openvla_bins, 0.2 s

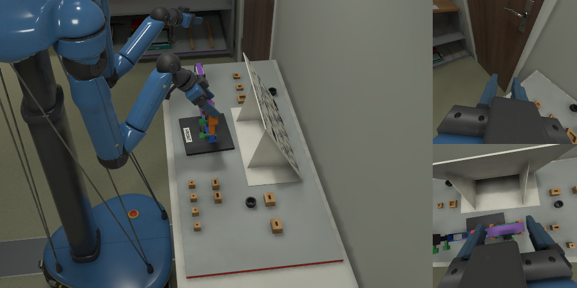R -15 -130 1703, 58 49 65, 21 68 -70, 83. L -84 -517 2121, 57 -15 81, 76 46 -46, 30. Base. Camera 1348, 0 -72 -70

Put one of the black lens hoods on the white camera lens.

120 122 116 128 130 129 225 149 146 125 119 128 145 142 128 128 128
